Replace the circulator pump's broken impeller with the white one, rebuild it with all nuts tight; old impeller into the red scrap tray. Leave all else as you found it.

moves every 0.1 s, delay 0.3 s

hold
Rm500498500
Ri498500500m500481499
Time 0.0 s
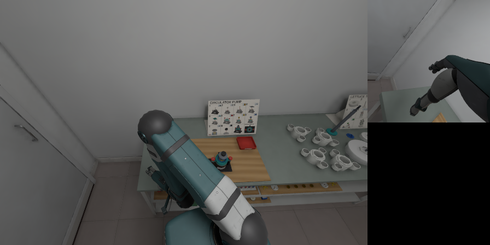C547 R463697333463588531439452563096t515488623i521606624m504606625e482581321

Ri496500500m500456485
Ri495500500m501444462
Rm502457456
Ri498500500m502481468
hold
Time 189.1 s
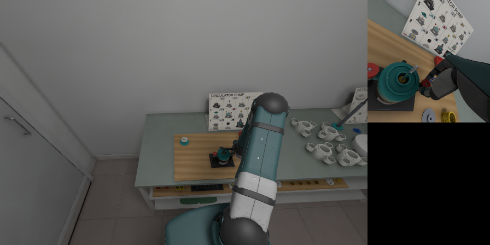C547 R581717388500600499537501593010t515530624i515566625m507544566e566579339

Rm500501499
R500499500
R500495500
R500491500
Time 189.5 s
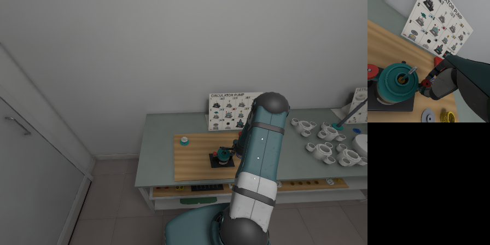C547 R581716388500600500537500593010t515530624i515566625m507544564e566578339

R500486500
R500484498
R501483491500501500500
R502485481500502500500
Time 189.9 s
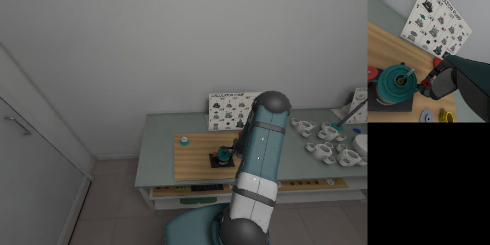C547 R581714388500600500537500593010t515530624i515566625m507545563e565577338

R503491469500504500500
R504501459500505500500
R504514456500505500500
R504527460500505500500
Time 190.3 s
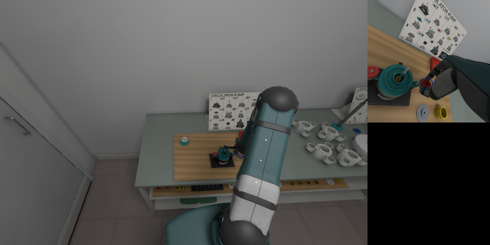C547 R582707383500600500539500592010t515530624i515566625m507545563e565570334

R503538474
R502542487500502500500
R501535496
R501523499
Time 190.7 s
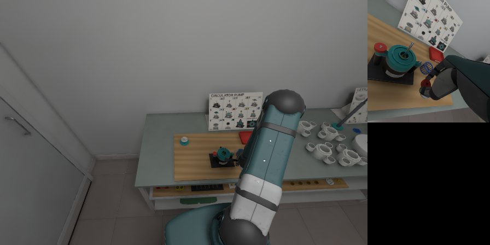C547 R583715366500600500545500589010t515530624i515566625m507545563e570572333

R501511499
hold
R500500500
hold
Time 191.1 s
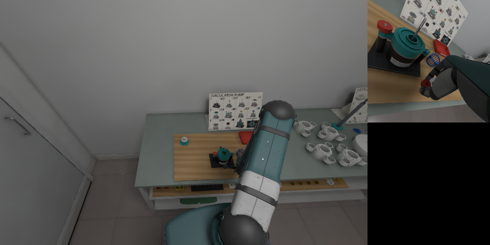C547 R583728364500600500546500589010t515530624i515566625m507545563e574586339

R500501500
R500508500
R500516500
R500521500
R500522500
R499517500t500509498
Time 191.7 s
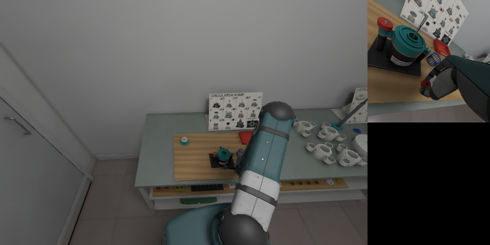C547 R584729364500600500546500589010t515530624i515566625m507545563e575588340

R500511500
R500505500
hold
hold
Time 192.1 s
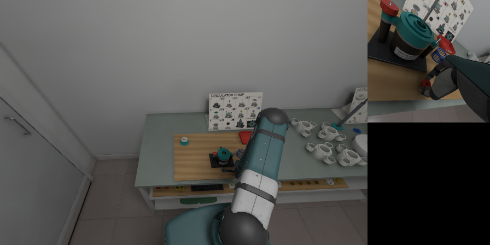C547 R583738364500600500546500589010t515530624i515566625m507545563e576597342

Rt500507498i501493498
Rt500502500i500498500
Rt500499500i500501500
Rt500497500i500503500
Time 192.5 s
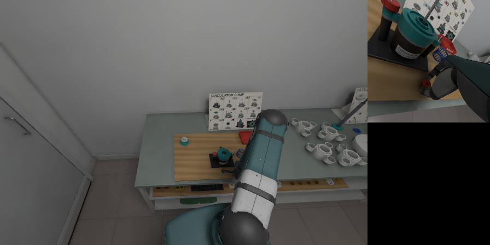C547 R583739364500600500546500589010t515530624i515566625m507545563e576598342

Rt500494500i500505500m500500501
Rt500490500i500509500m500499505
Rt501492500i500506500m500498507
Ri500503500m499499507
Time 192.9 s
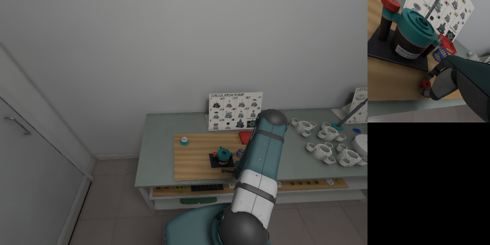C547 R583739364500600500546500589014t514528624i515568625m507545563e576598342

Rm499500506
hold
R500498500
R500489500m500500501
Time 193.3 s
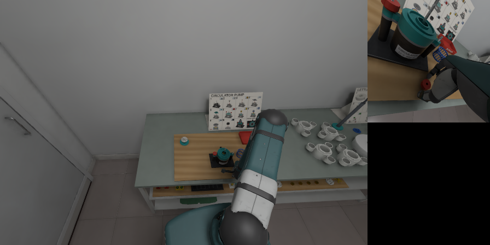C547 R583739364500600500546500589025t515519624i515575625m506543571e576598342

R500478500m500500501
R500467500
R500460500
R500456500
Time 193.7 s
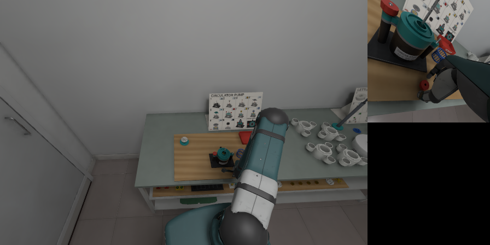C547 R583736364500600500546500589025t515519624i515575625m506543573e576596342

R500455500
R499455501
R496454503499498500500
R486457509499495500500
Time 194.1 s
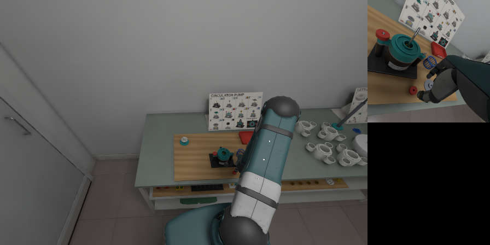C547 R583719364500600500546500589025t515519624i515575625m506543574e573580336

R476463517500492500500
R466477525500489500500
R459490530500488500500
R455498532500487501500
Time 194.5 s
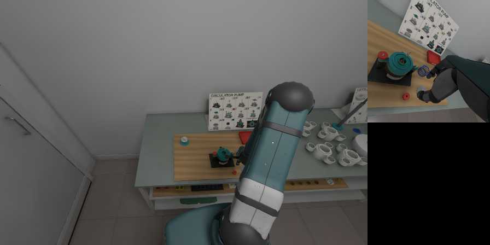C547 R579700367500600500542500591025t515519624i515575625m506543574e566562327

R455500531500488501500
R460501527500489500500
R468505521500492500500
R479516514500495501500
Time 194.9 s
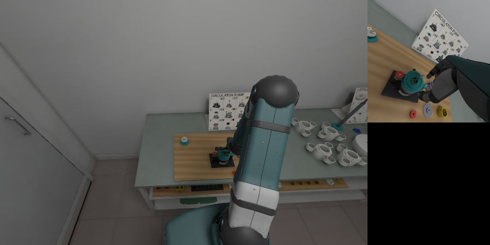C547 R563696379501600500525500597025t515519624i515575625m506543574e555558327

R489525507
R496525502501499500500
R498519500
R499510500
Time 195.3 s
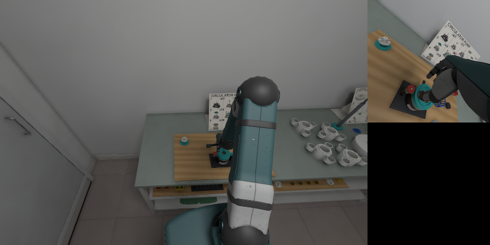C547 R552700386500600499515501599025t515519624i515575625m506543574e548562332

R500504500
hold
hold
R500507500
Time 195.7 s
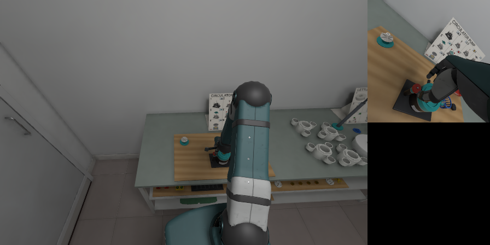C547 R552707387500600500514500599025t515519624i515575625m506543574e548568337

R499515500
R499520500
R500521500
R500518500
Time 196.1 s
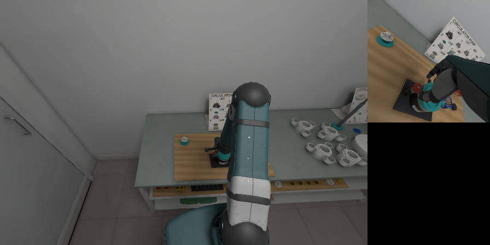C547 R552709387500600500514500599025t515519624i515575625m506543574e548570338

R500512500
R500506500
hold
hold
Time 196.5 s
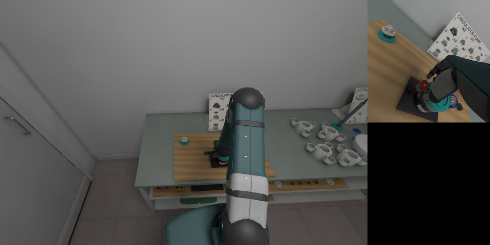C547 R551717387500600500514500599025t515519624i515575625m506543574e549577343

Rt500505500i500495500
hold
Ri500495500
Rt500504500i500495500
Ri500495500
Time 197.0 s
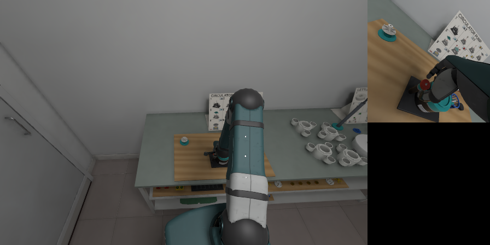C547 R551718387500600500514500599024t515519624i515574625m506543574e549578343

Rt500503500i500494500
Rt500504500i500494500
Ri500494500
Rt500504500i500499499
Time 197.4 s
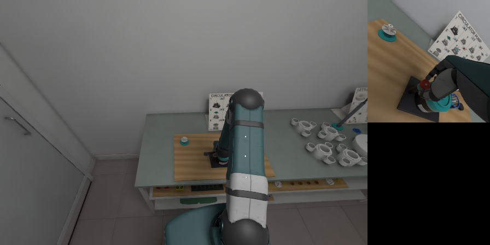C547 R551718387500600500514500599016t516525624i515568626m506543574e549578343

Rt500502500i501495499
Rt500506498i501491497m500500498
Rt500509497i501487496m500500497
Rm500500497
R500500499t500509498m500500497
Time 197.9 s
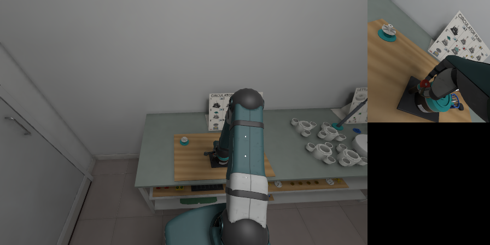C547 R551718387500600500514500599011t516528624i515564626m506543573e549578343

Ri502489497m500500497
Rm500500497
Rm500500497
hold
Rm500500497
hold
Rm500500497
hold
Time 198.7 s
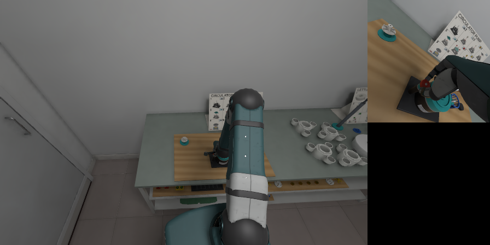C547 R552718387500600500514500599010t516528624i516564625m506544566e549578343

hold
Rm500501499
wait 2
Rt501505499i501495499m500499502
Rt500496500i500504500m500499503
Rt500495500i500505500m500499503
Rt500496500i499503500m500500503
Rt501498500
Rt502499500m500500502
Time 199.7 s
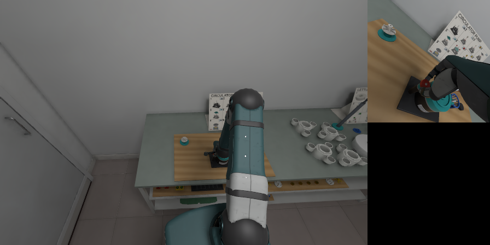C547 R552718387500600500514500599011t516528624i516565626m506544565e549578343

Rt502501500i500499500m500500502
Rt501505499i501494499
Rt500512498i501488498
Rt500515497i502485497m500500501
Rt497512498i502486497
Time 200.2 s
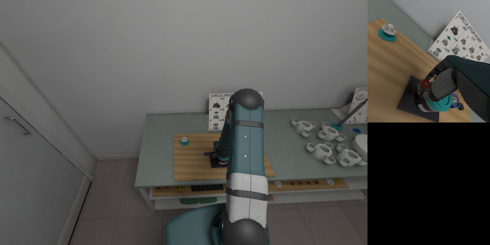C547 R551718387500600500514500599016t517524624i515568626m506543568e549578343

Rm500500501
Rt496512497i503487496
Rt495513497i504486496
Rt495514497i505486496
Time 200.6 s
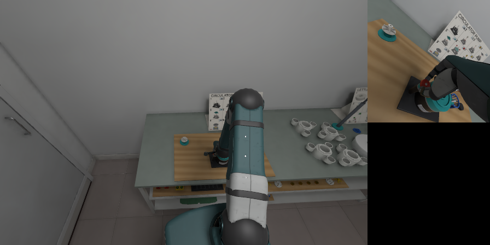C547 R551718387500600500514500599010t517529624i516564626m506543569e549578343

Rt496515497i505485496
Rt497516497m500500501
Ri501485496
Rt501516498i499485496
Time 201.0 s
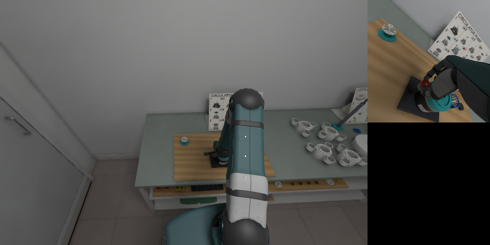C547 R552718387500600500514500599008t510530624i521563626m506543570e549578343

Rt496503500i504498500
Rt495500500i505501500
Rt496498500i504503500
Rt500495500i499505500
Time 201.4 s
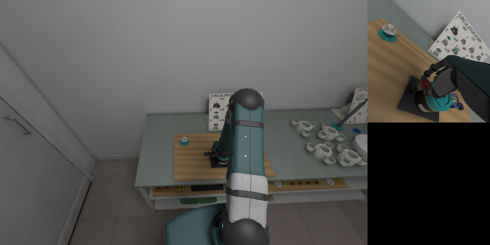C547 R552718387500600500514500599002t503533624i528558626m506543571e549578343

Rt508492500i492508500
Rt515492500i486508500
Rt516495500i486505500
Rt510501499i491499499
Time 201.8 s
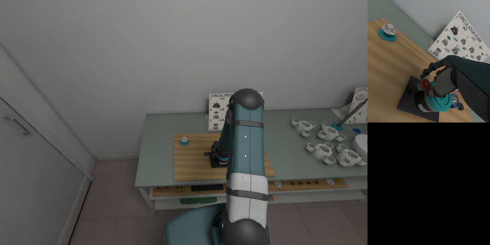C547 R552718387500600500514500599007t500530624i530562626m506543571e549578343

Rt504508498i497491498
Rt501514497i501485497
Rt498513497i502486497
Ri502487497
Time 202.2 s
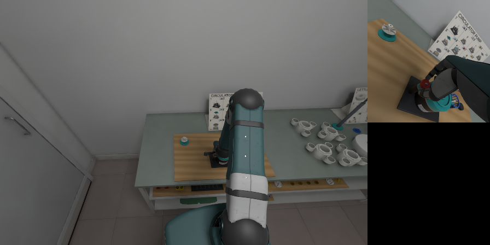C547 R551718387500600500514500599014t517526624i515567626m506543571e549578343

Rt497512497i503487496
Rt497512497i504487496
Rt496513497i505486496
Rt496515497i504486496
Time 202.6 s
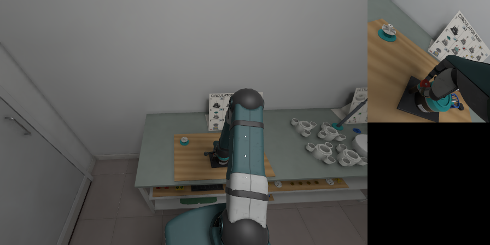C547 R552718387500600500514500599010t516529624i516564626m506543571e549578343

Rt497516498i503485496
Rt499516498i502485496
Rt500516498i500485496
Rt496503500i503497500
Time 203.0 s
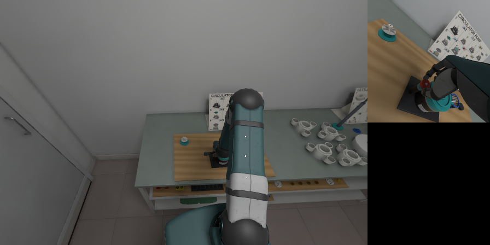C547 R552718387500600500514500599008t509530624i522562626m506543571e549578343

Rt496500500i504500500
Rt495499500i504502500
Rt498497499i501504499
Rt505494500i495507500
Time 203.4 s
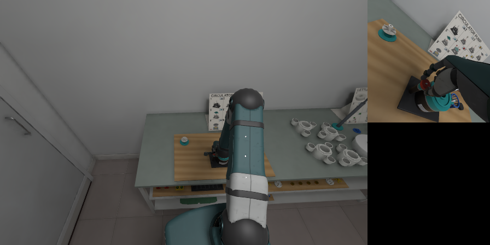C547 R552718387500600500514500599003t502533625i528559626m506543571e549578343

Rt513492500i488508500
Rt516493500i485506500
Rt513498499i489501500
Rt507505498i495494499
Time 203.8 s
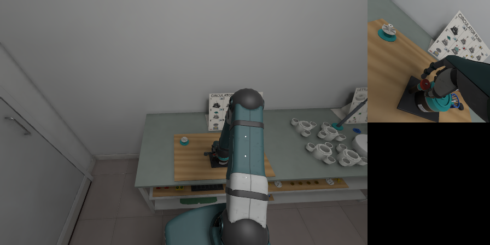C547 R552718387500600500514500599010t502529624i528564625m506543571e549578343

Rt502512498i500487498
Rt501514497i502485497
Rt497512498
Ri503487496
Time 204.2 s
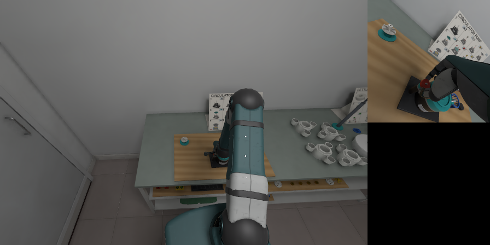C547 R552718387500600500514500599012t517527623i515566625m506543571e549578343

Rt496512497i504487496
Rt496513497i504486496
Rt496514497i504486496
Rt497515497i504485496
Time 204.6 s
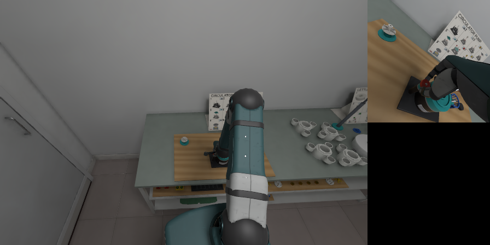C547 R552718387500600500514500599010t515529624i516564626m506543571e549578343

Rt498516498i503485496
Rt499516498i501485496
Ri499485496
Rt496502500i503498500
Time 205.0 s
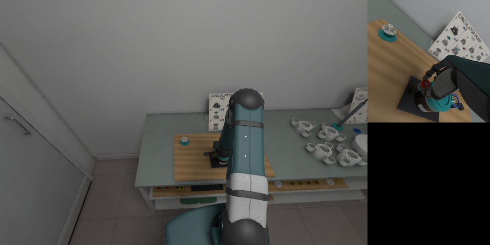C547 R552718387500600500514500599007t508531624i524562626m506543571e549578343

Rt495499500i505502500
Rt497497500i503504500
Rt502494500i498506500
Rt510492500i491508500
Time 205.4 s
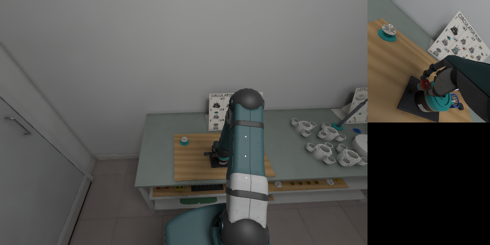C547 R552718387500600500514500599002t501533624i529558626m506543571e549578343

Rt516492500i485507500
Rt515496499i487503499
Rt509502499i492497499
Rt503510498i498490498
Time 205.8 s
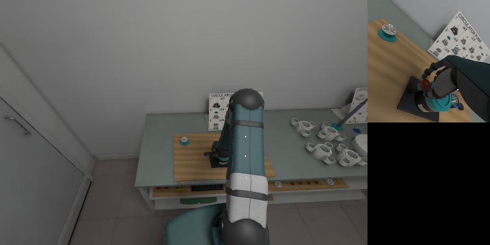C547 R552718387500600500514500599012t505527625i526566626m506543571e549578343

Rt501514497i501486497
Rt497512497i502486497
hold
Rt496512497i503487496
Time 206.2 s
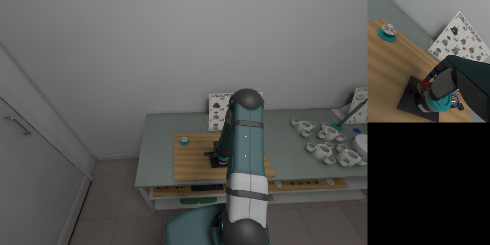C547 R551718387500600500514500599011t517528624i515565625m506543571e549578343

Ri504486496
Rt496514497i505486496
Rt496515497i505486496
Rt497516497i504485496
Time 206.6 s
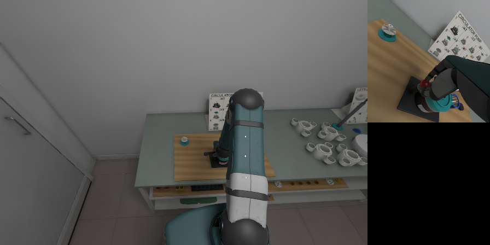C547 R552718387500600500514500599010t514529624i516564625m506543571e549578343

Rt498516498i502485496
Rt501516498i500485496
Rt496503500i503497500
Rt495500500i504501500
